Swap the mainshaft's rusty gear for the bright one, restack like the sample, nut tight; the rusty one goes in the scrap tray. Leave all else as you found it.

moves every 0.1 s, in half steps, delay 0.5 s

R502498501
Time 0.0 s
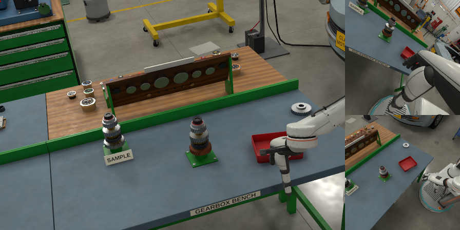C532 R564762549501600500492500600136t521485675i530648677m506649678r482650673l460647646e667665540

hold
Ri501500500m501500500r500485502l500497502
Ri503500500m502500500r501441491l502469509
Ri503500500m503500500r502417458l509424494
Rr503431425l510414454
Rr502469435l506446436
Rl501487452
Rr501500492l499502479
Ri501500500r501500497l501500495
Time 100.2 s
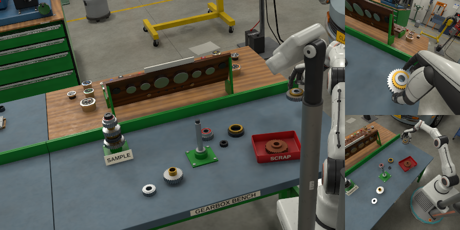C532 R618783724469594488463500593060t520511677i521621678m509562591r486559581l469559573e629706604

R411456448500490500500
R413460447500490500500t504545493i504456493r499501499
R411464448498488500500
R409466448499488502500
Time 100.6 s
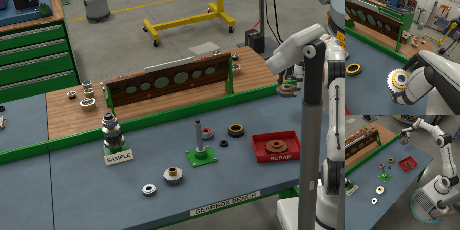C532 R604772715469594486459500591061t521510677i521621678m509564589r486560580l469560572e623694596

R407470447499490502500
R408472444498490500500
R408474444498490500500
R411478446500490502500
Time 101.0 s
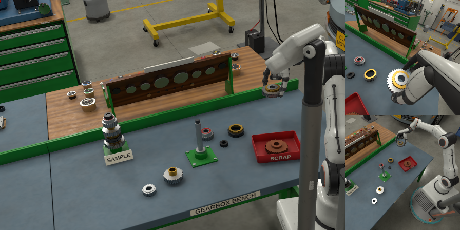C532 R584764704470594484452500588061t522511677i521621678m509564589r486561580l469560572e615684586

R409480446500490502500
R406480445499490502500
R406480445498490500500
R408482444500490500500
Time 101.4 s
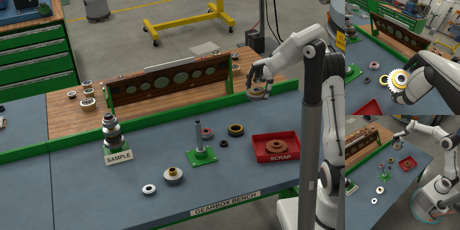C532 R564759693472594481445500584061t521511677i521621678m509564589r485561579l468560572e608678578

R408484444500492502500
R408484444500492502500
R408486444500492502500
R409486446500492502500
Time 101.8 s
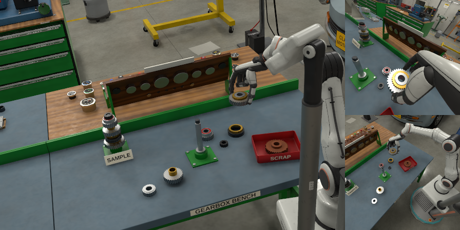C532 R543757681473594479439500579061t522511677i521621678m509564589r485561579l468560572e603675571

R413488447499494502500
R415488449499494502500
R432490457500496502500
R454490470500498502500
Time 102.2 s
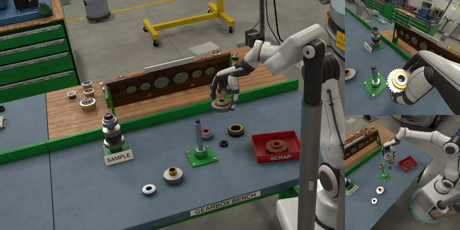C532 R523755669475594478434500575061t522511677i521621678m509564589r485561579l468560572e598673566

R480488486
Rt503546492i504455492
R506490501500500502500
hold
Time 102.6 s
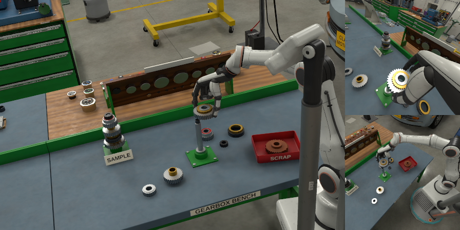C532 R503755658476594476430501572061t521511677i521621678m509564589r485561579l468560572e593673564

hold
R505498497t504544493i505456493
R507508496
R506516499
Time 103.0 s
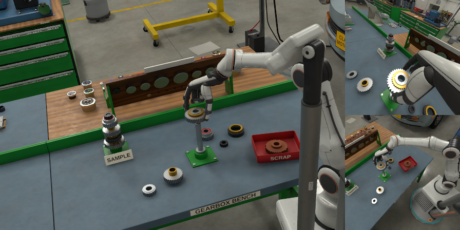C532 R496755654476594476430501571061t522511677i521621678m509564589r485561579l468560572e591673563

R504516499
R504516499
R503516497
R504524499
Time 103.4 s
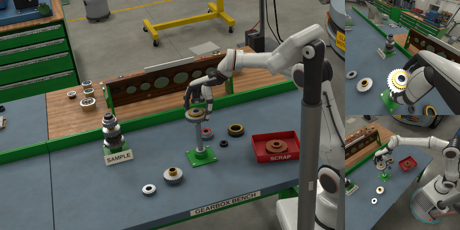C532 R496755654476594476429500571061t521511677i521621678m509564589r485561579l468560572e591673563

R502534500
R504550499
R503562497
R504570499
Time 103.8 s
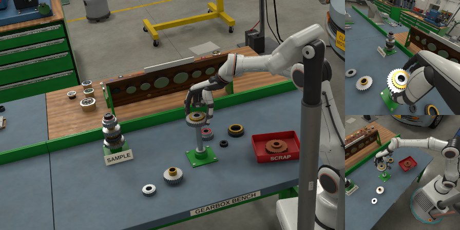C532 R496761654476594476429500571061t521511677i522621678m509564589r485561579l468560572e591673564

R502566500
R504566499
R504562499
R504546499
